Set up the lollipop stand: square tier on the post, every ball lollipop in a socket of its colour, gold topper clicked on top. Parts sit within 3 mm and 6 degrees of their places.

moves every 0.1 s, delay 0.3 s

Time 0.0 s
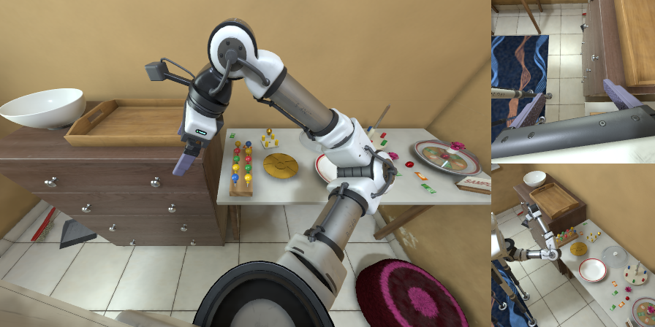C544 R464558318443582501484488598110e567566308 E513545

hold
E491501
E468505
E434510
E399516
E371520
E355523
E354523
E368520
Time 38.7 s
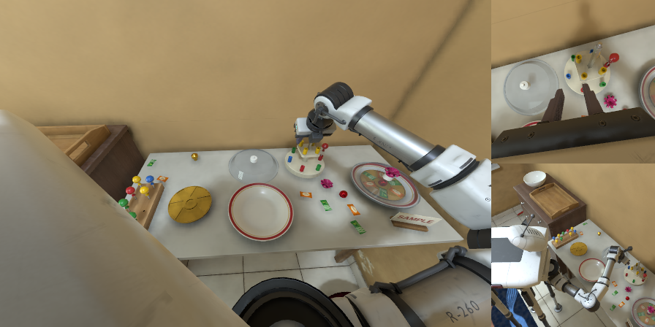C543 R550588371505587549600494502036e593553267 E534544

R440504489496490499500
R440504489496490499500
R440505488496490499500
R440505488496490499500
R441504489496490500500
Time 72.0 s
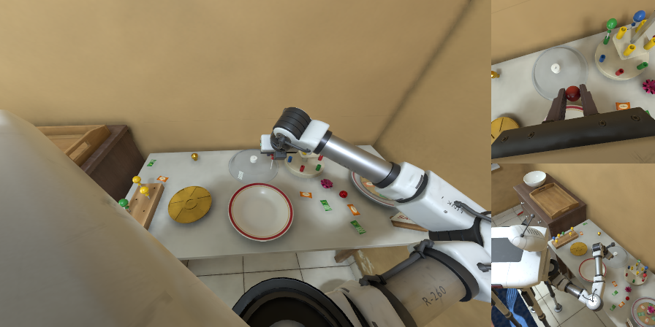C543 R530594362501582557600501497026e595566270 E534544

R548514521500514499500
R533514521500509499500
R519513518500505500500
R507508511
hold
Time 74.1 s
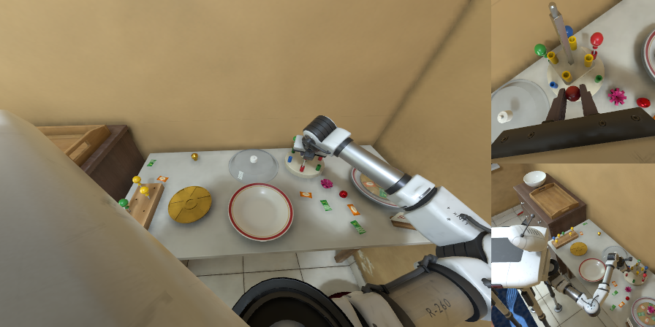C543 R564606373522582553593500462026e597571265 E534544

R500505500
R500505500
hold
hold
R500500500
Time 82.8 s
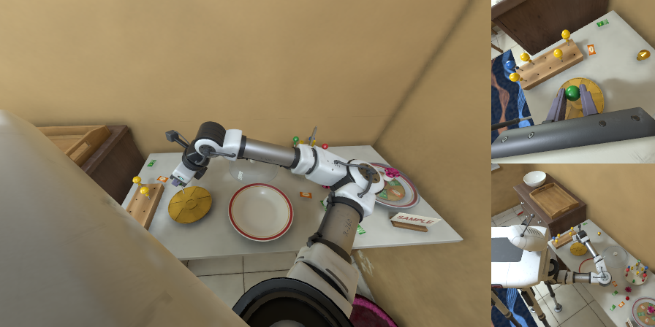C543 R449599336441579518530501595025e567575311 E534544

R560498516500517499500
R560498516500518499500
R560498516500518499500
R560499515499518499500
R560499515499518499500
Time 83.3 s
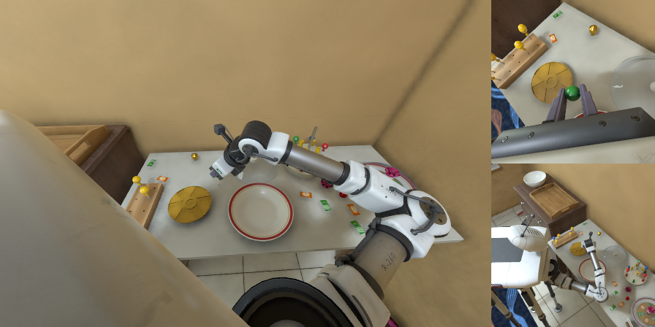C543 R479597344450579535557501582025e586577290 E534544

R560498515500518499500
R561498516500518499500
R561498515500518499500
R561498515500518499500
R561498515500518499500e506502474
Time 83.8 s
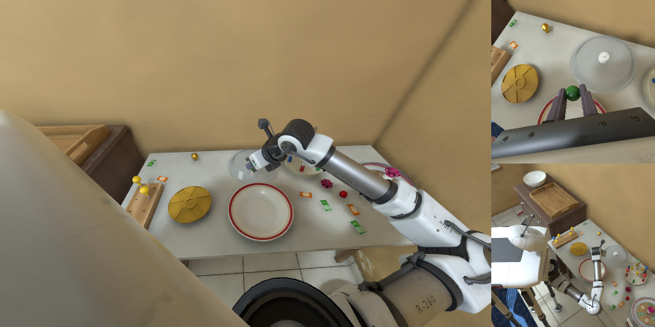C543 R513597351465580549582501558025e597578266 E534544

R561498515500518500500
R561498515500518500500
R561498514500518499500
R561498514500519499500
R561499514499519499500
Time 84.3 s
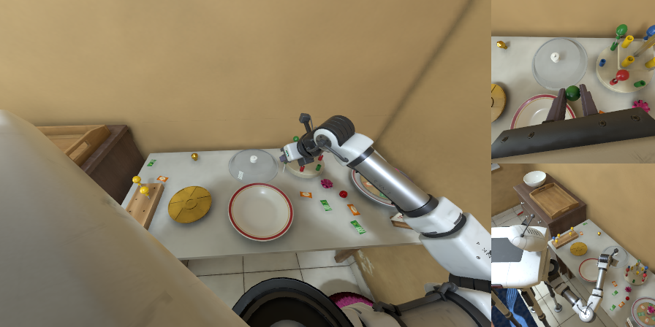C543 R541596358480580556595501533025e599578255 E534544

R561500516499518499500
R558502517500518499500
R546506520500516499500
R532510522500513499500
R513512521500508499500
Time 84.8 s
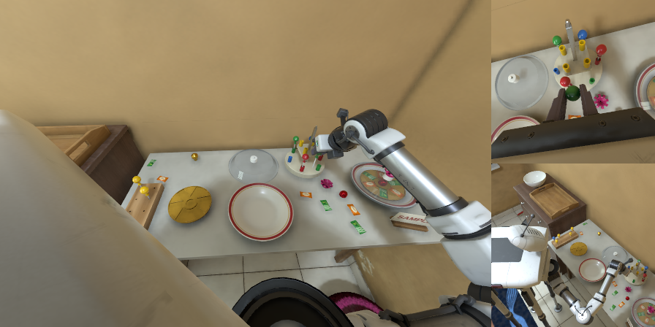C543 R572595365499581558600500502025e600576250 E534544

R500512517
R495508510
hold
hold
hold
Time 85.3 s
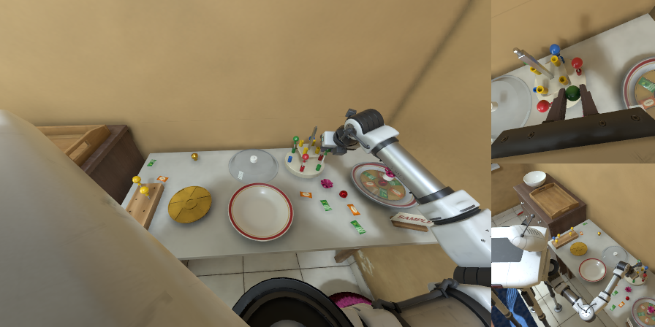C543 R582601374509581558599499486025e599575256 E534544

hold
R500501500
R500503500501501500500
R500505500
R500506500
R500506500
R500506500
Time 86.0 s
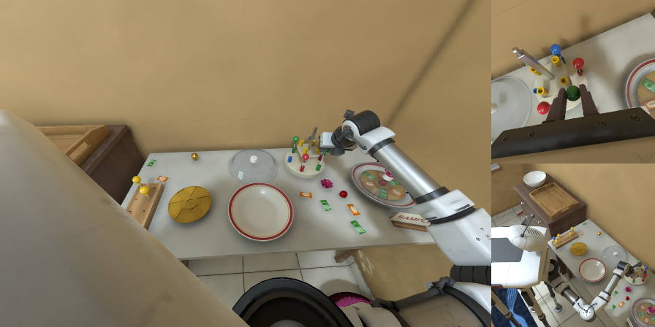C543 R582602374510581558599499485025e599576256 E534544

R500506500
R500506500
R500506500
R500506500
R500506500
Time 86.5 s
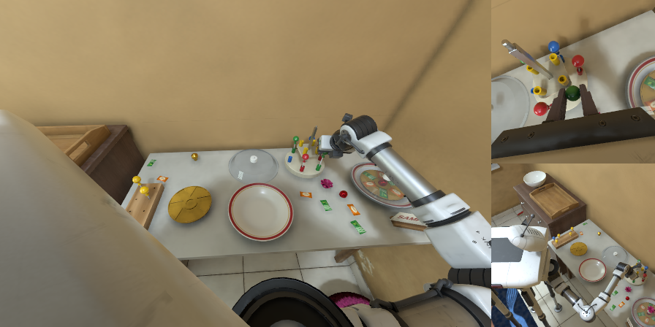C543 R582604375510581558599499485025e599577256 E534544

R500506500
R500506500
R500506500
R500506500
hold
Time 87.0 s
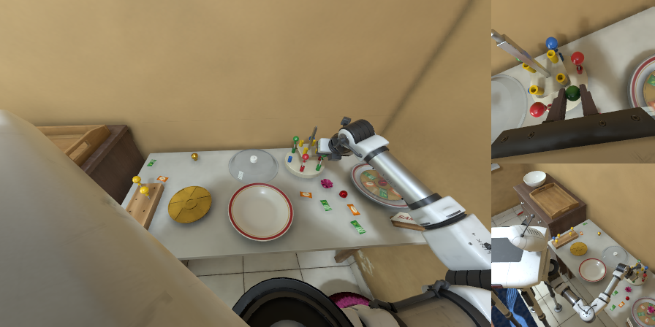C543 R582608375510581558599499485025e599579255 E534544

hold
hold
R500500500500500501511
hold
hold
hold
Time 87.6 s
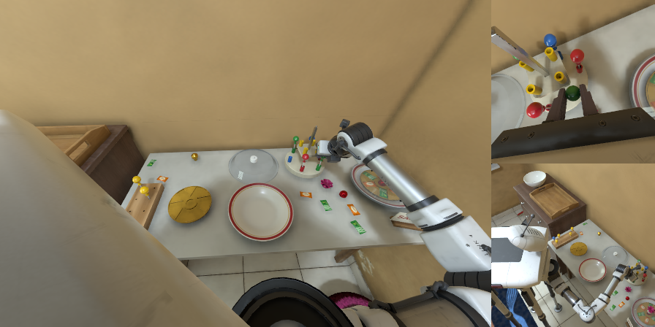C543 R582609375510581558599499485025e599580255 E534544

hold
hold
R498492494500499499500
R495483487500498499500
R484475479500495499500
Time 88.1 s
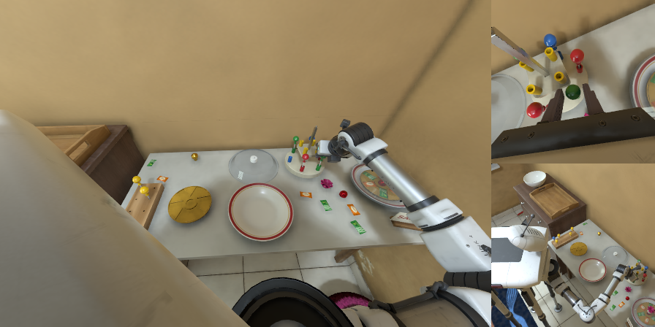C543 R582609375509581558599500485036e599581255 E534544

R472475476500491499500
R457480477500487500500e501495491
R448488480500484500500e500502498
R441496484499482500500e500502505
R439500487499481500500e499501511
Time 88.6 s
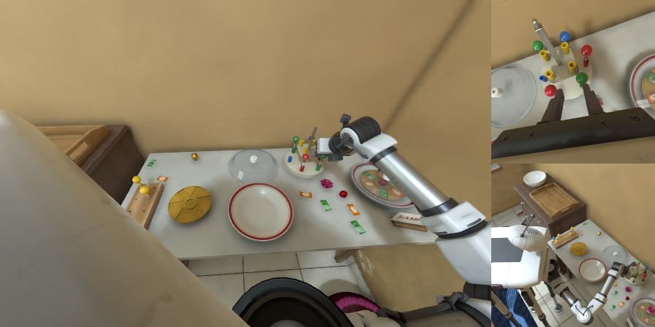C543 R571599365504580559600498496036e600576249 E534544

R438501488499481500500e498503516
R439501487499481501500e498504517
R439501487499481501500
R440502487500481500500
R439502487500481500500
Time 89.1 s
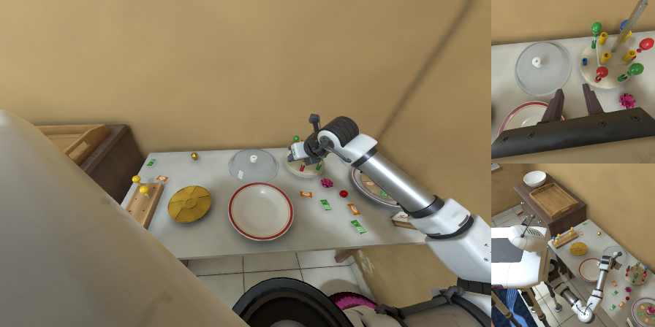C543 R544598359487581557597498525036e599577253 E534544

R439502487500481500500
R440502486499481500500
R440501485499481500500
R441501482499482501500
R441502480500481501500
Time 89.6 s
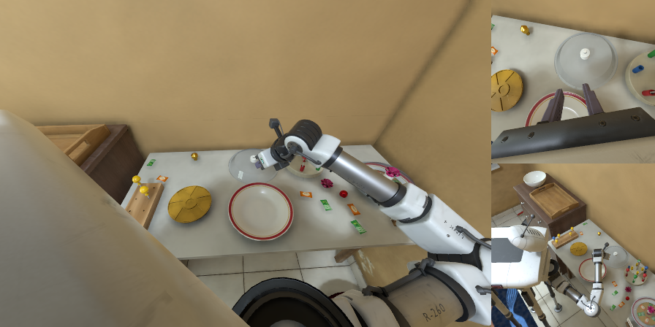C543 R513598353470581550584498555036e597576265 E534544

R443502477500481500500
R444502475500481500500
R446501472499481500500
R447501470499481500500
R447501468500481500500
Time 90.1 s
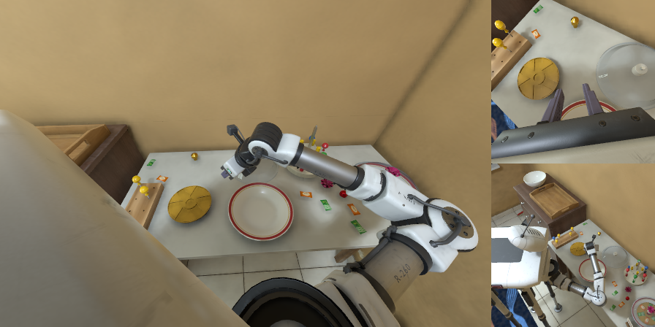C543 R484599343456582537562498579036e590575283 E534544

R448502467500482500500e467499538
R448502467499482501500
R449502467499482501500
R449501467500481500500
R449501466500481500500
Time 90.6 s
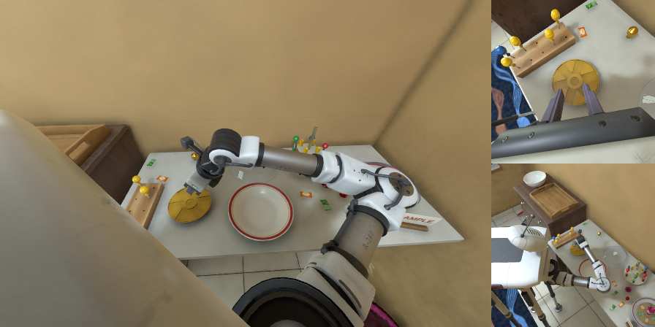C543 R457600328447582520533499594036e577572302 E534544

R449501467499481500500
R450502467499482500500
R451501468500482500500
R455501470500483501500
R464501477500487501500
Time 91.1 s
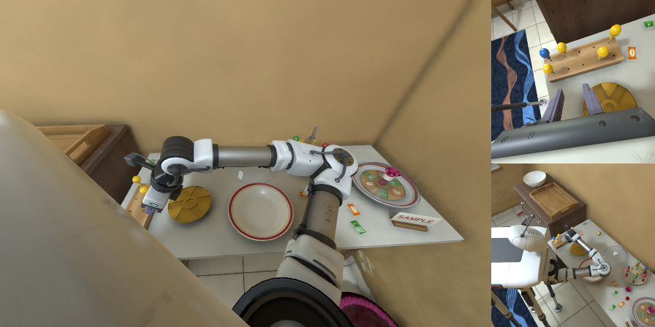C543 R431601312443582501501500600036e554570320 E534544

R475501484500491500500
R487500491500495500500
hold
hold
hold
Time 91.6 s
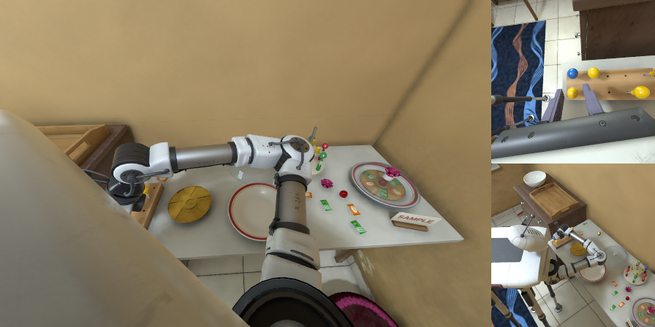C543 R412602300445582488478500598036e531569329 E534544

hold
R493509500
R485518499
R477526498
R476527498
R480523497
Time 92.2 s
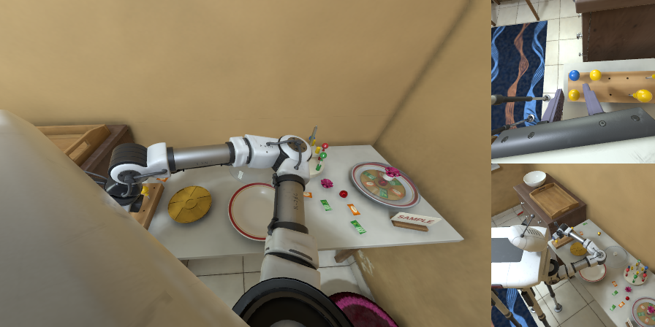C543 R410604299444582487477500597036e527570330 E534544

R485516497
R492509498500500501500e493508501
Re497507500
R500500500
R500499500500500500484
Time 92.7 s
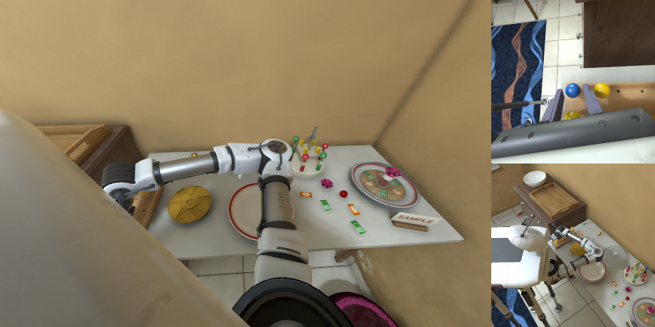C543 R400615298445582487477500597036e519575332 E534544

R500500500
hold
hold
hold
hold
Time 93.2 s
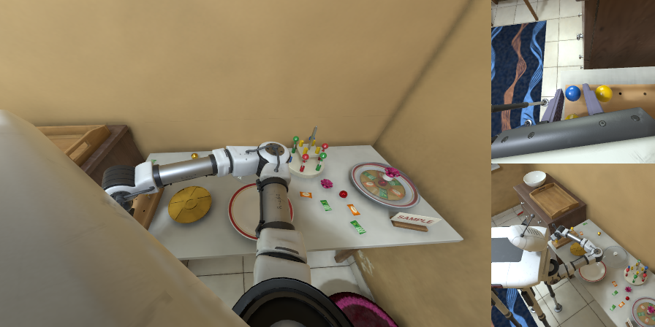C543 R400615298444582487477500597034e519576331 E534544

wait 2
R500489499
R500477500500501500500
R500469500500503500500
R500467501500506500500
R502464504500511500500
R506462507500516499500
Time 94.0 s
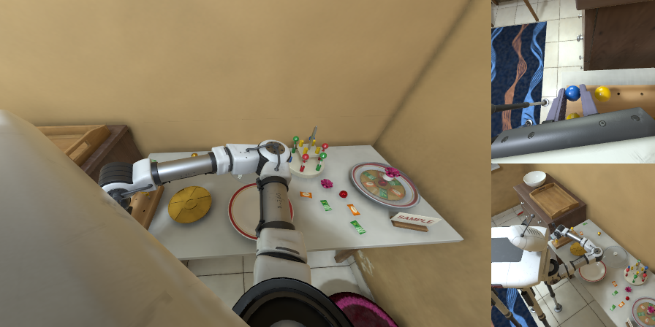C543 R400611298444582487478500598025e519574331 E534544

R514466512499519499500
R521472516499520500500
R529481521500520500500
R534487524500520499500
R539495527500521499500
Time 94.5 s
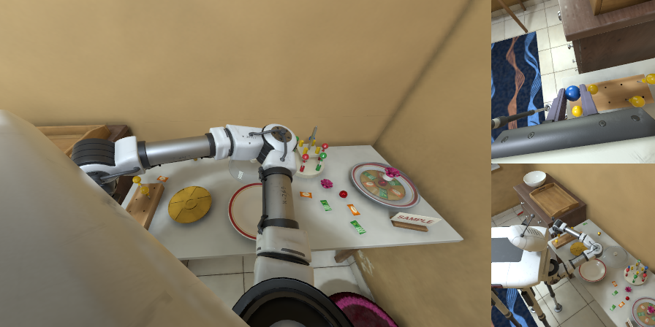C543 R404592302443582501502501600025e523558329 E534544

R543499530499521499500
R546502531499521499500e544502486
R548502532500520499500e543503483
R548503532500520499500
R548503532500520499500
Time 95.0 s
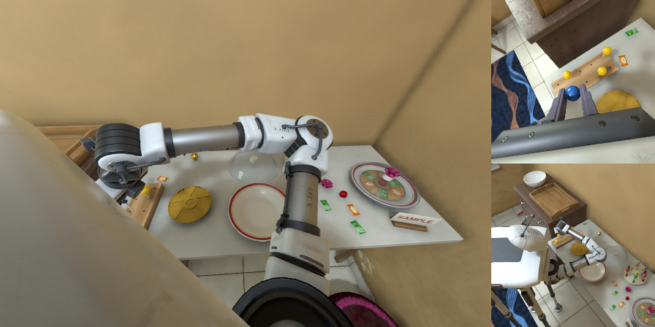C543 R423588314448583520537502593025e542554323 E534544

R547503531499521500500
R548503531500521499500
R548503531500521499500
R548503531500520499500
R548503531499520499500
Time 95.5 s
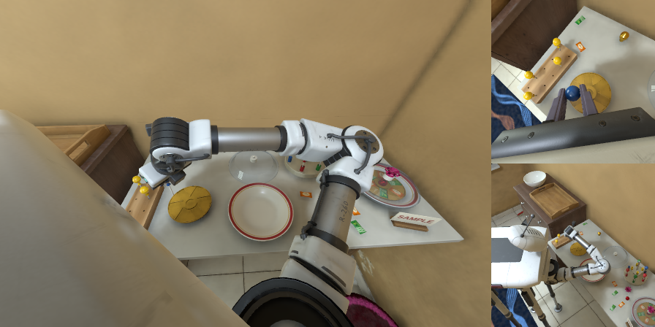C543 R445589328457583535565502576025e559554314 E534544

R549503531500521499500
R549503530500521499500e521502479
R549503530500521499500
R549503530499520499500
R549503530500520499500
